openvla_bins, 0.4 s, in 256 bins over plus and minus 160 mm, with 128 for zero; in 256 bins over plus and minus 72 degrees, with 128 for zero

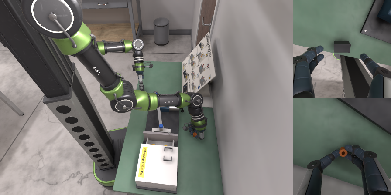R 267 202 967, 8 64 76, -43 -67 61, 10, tips 0 -13 145, 12 15 147, -12 12 146. L -36 -101 1165, 7 72 69, 7 69 -72, 92, tips 0 55 145, 12 -54 147, -12 -54 147. Base. Camera 901, -8 -64 -76

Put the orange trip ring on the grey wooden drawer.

126 109 106 128 128 128 0 128 128 128 128 128 128 128 127 128 128 128 128 128 128 128 187 128 128 128 128 128 128 128 128 128 128 128 128
